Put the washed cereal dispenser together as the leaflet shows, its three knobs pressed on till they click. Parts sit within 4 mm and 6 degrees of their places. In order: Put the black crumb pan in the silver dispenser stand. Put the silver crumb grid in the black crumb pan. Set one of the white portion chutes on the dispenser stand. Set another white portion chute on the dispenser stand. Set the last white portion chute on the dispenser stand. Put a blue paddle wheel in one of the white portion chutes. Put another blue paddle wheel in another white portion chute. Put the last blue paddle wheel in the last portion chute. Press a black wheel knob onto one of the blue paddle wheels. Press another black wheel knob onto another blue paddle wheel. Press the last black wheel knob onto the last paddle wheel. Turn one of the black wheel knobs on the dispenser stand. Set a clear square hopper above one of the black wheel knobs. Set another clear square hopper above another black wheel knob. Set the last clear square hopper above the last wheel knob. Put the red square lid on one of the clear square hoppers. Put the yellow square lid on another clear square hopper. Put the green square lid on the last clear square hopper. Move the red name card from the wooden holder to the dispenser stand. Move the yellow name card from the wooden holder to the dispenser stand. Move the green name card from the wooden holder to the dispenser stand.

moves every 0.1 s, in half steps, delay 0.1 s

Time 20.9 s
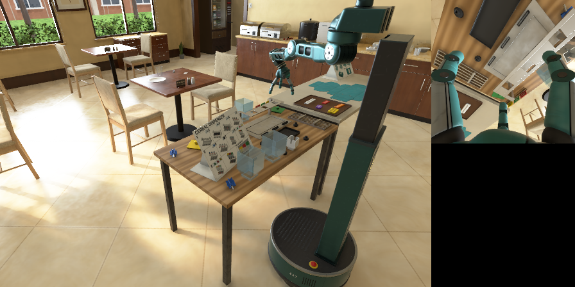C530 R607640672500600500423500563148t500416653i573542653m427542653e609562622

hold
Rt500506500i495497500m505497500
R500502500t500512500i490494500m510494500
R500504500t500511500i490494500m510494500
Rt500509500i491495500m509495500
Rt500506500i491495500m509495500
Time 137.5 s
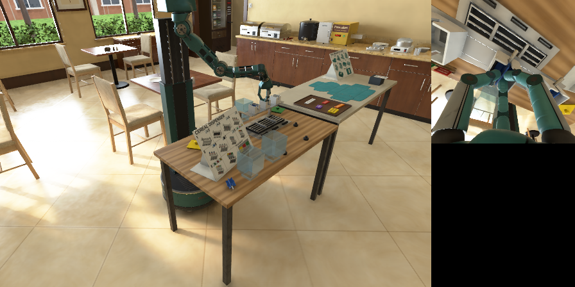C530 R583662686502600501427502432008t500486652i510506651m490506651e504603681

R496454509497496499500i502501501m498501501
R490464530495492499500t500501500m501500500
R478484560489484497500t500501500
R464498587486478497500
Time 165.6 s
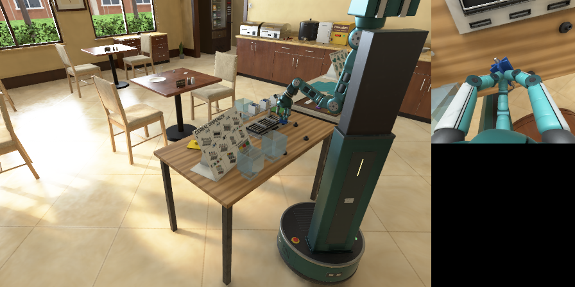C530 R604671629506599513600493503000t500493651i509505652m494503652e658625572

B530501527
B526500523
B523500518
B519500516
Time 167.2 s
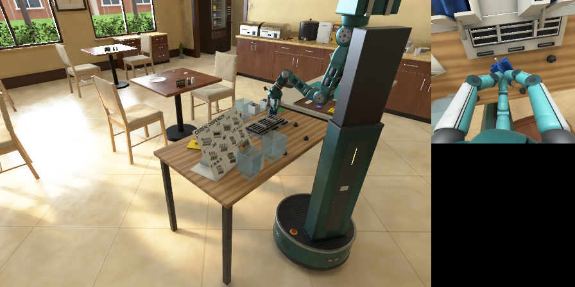C530 R593663653504599511600495508000t500493651i509505652m494503652e648624599

R527432610495522503500
R526436613495524503500
R528442616495524503500
R528450616493522504500
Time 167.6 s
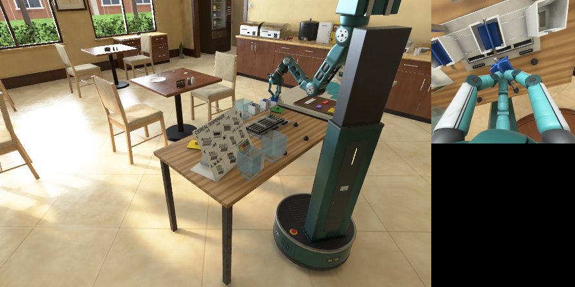C530 R599648677502600506600498492000t500493651i509505652m494503652e642617618

R529466611495522503500t500514492i480488486m519489486
R528486600497522502500t500516491i477487484m521488484
R520514572497516502500t500518488i475486481m523487481
R511536545498510501500i474485480m524486480
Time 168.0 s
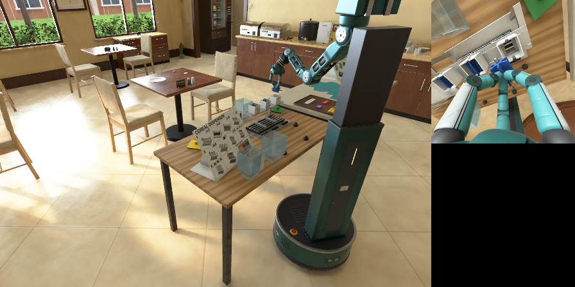C530 R605641701501600501597500475000t500493651i509505652m494503652e642605637

R504542519
R500534504
R499522498t500516490i477487483m522488483
R499510498t500512493i481489488m517490488
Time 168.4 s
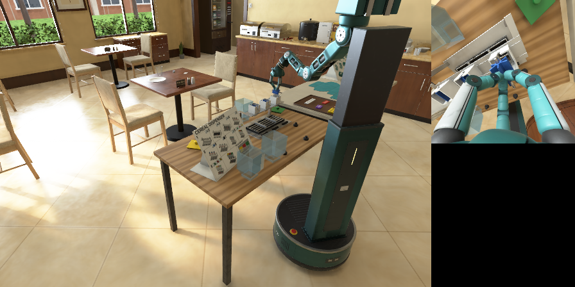C530 R607648707500600499596500470000t500494651i509505652m494503652e643603640

hold
hold
Ri481489487
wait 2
R500500500503502498500
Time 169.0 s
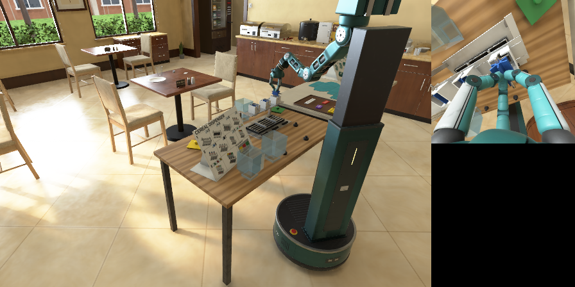C530 R607650707500600500596500471000t500493651i509505652m494503652e643604640

R498502501506502494500
R498506501504502495500
R500510500502502496500
R499512498
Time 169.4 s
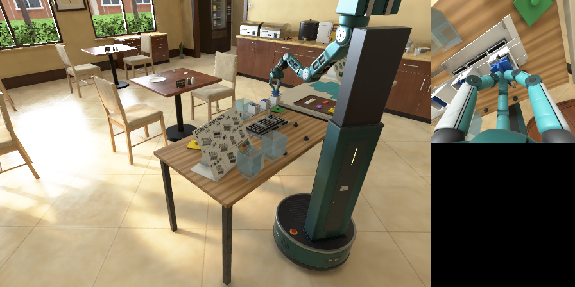C530 R607650707503600503595498469000t500493651i509505652m494503652e642604639

R499510498
R500510500
R500512500
R500512500
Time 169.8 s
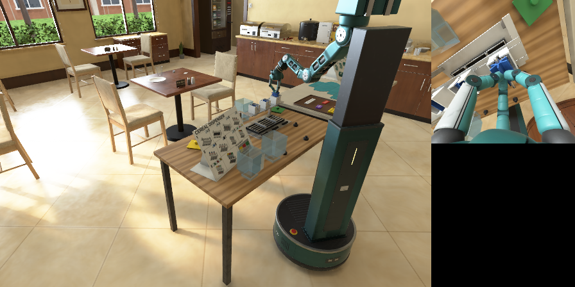C530 R607653707504600503595497469000t500493651i509505652m494503652e642605638

R500510500
R500510500
R500510500
R500510500
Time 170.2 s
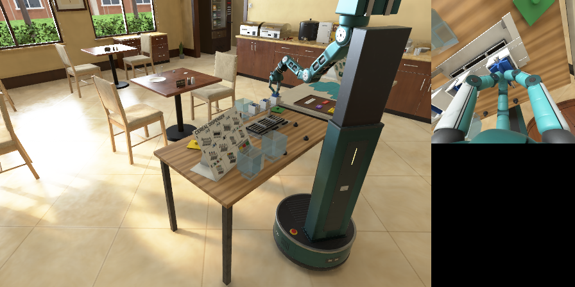C530 R607655707504600503595497469000t500493651i509505652m494503652e642605638

R500510500
R500512500
R500512500
R500510500
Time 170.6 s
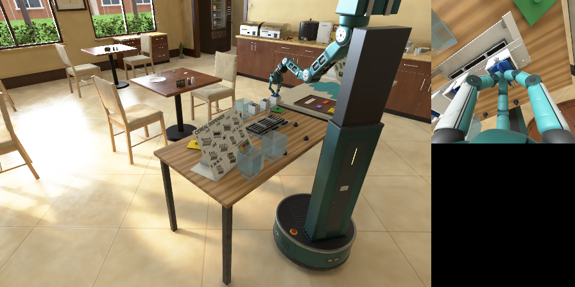C530 R607658707504600503595497469000t500493651i509505652m494503652e642605638

R500510500
R502510499
R502510499
R500510500
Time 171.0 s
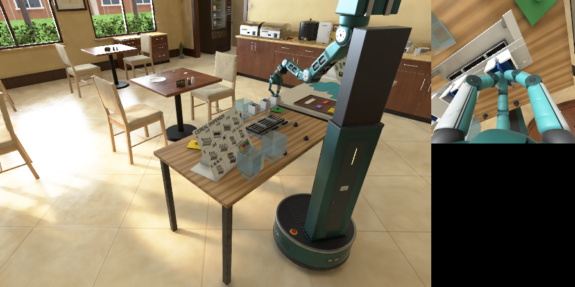C530 R607660707504600503595497469000t500493651i509505652m494503652e642605637

R500512500
R500510500
R500506500
Rt500515491i478488485m520489485
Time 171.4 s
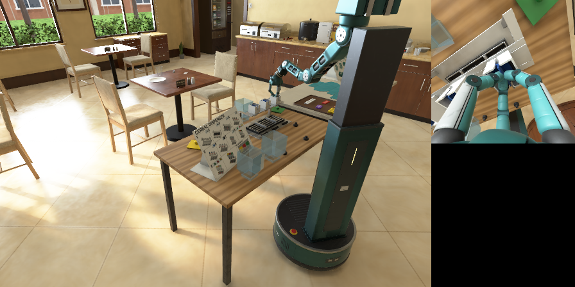C530 R607663707504600503595497469000t500493651i509505652m494503652e642605637

Rt500517490i476486483m522487483
Rt500518488i474485480m524486480
hold
Rt500514491i478488485m519489485
R500500500t500504497i490494494m507496494
R500498500t500495501i501500500m496502500
Rt500493501i503502500m494504501
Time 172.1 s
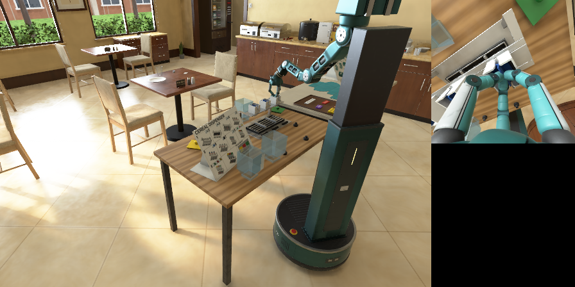C530 R607662707504600503595497469000t500493651i509505652m494503651e642605637

Rt500493502m493504502
Rt500494501
Rt500496501m496503501
Rt500497501
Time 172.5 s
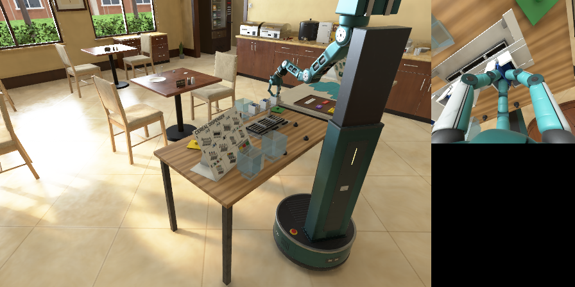C530 R607662707504600503595497469010t500486652i512507652m489506652e642605637

Rt500495501i502501500m494504501
R500488500t500488501i507504500m488507501
R499472498t500486501i509505500m486508501
R500458496t500488501i506504501m488507501
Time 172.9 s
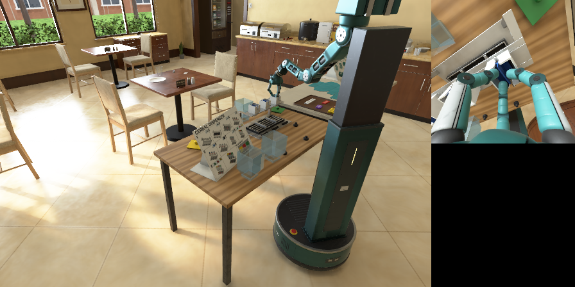C530 R607660707504600503595497469022t500479652i516509652m483510652e642605637

R502450492500498500500m494503501
R506462471500492500500t500503499m502499500
R508486444497484499500t500506499m505497500
R512516416496478498500
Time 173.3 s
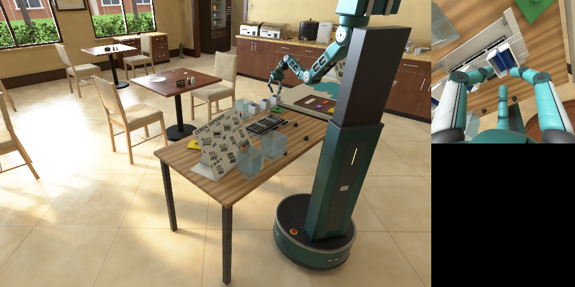C530 R607652702504600503596497473035t500473653i520512653m477514653e643607636

R514540396496476498500t500503500
R518558386496474498500
R524566388498476497500
R529568389499478498500
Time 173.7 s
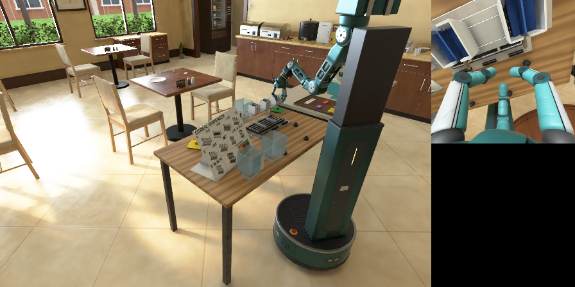C530 R611661679505600502600495492030t500477652i520512653m480512653e647618619

R536566392499476498500
R550560397499474498500
R564554401497474499500
R578548404494472501500
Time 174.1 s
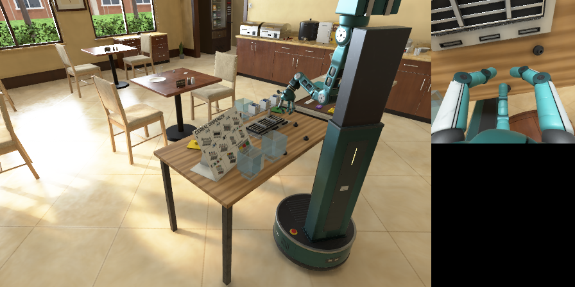C530 R620675656505600504599494510030t500477652i520512653m480512653e655625597

R586544411490468503500
R590544418488466503500
R588548426489464504500
R573554442489470504500
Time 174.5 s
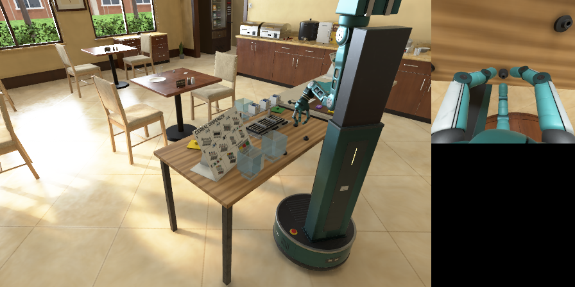C530 R639685636502600498594499535030t500477652i520512653m480512653e661626579

R549560461490480503500
R526554482494490501500
R511540496
R503524501
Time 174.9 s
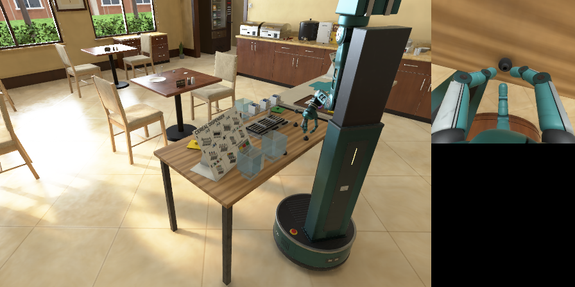C530 R648697628499600493588505547030t500477652i520512653m480512653e659626576

R500510500
R500504500
hold
hold
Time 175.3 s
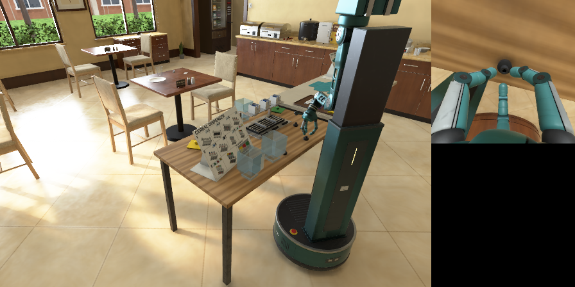C530 R648699628499600493588504547030t500477652i520512653m480512653e659626577

R501508502501498497500
R501516502
R500522500
R500526500
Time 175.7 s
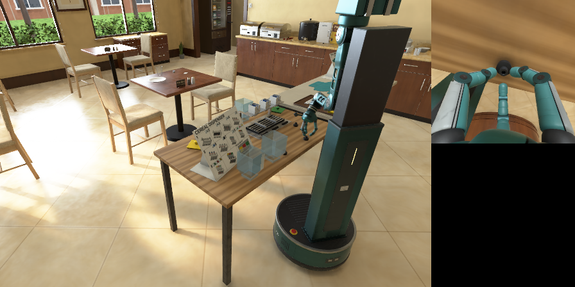C530 R648702628501600493588503547030t500477652i520512653m480512653e660626578

R500524500
R501518502
R500510500
hold
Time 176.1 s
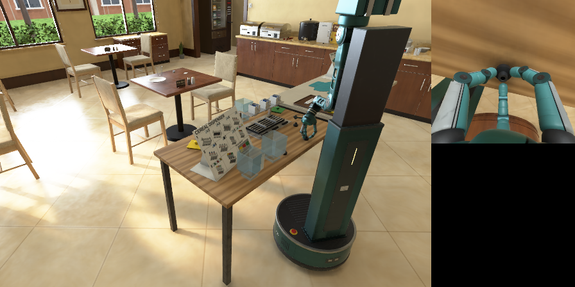C530 R648706629501600493588503547030t500477652i520512653m480512653e660626579

hold
R500500500
Rt500502500i497498500m503498500
Rt500505500i495497500m505497500
Ri495497500
Rt500505500i495497500m505497500
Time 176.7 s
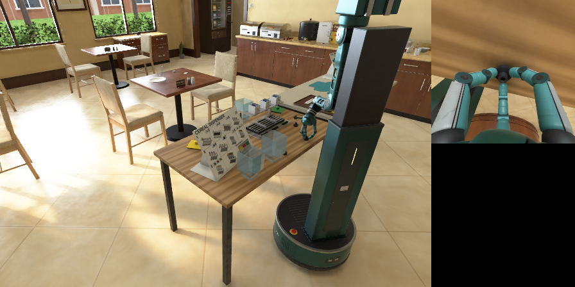C530 R648706629501600493588503547025t500480652i518510653m482510653e660626579

Rt500505500i495497500m505497500
Rt500500501i499499499m505497499
Rt500503498i494497497m505497497
Rt500509495i487492492m511494493
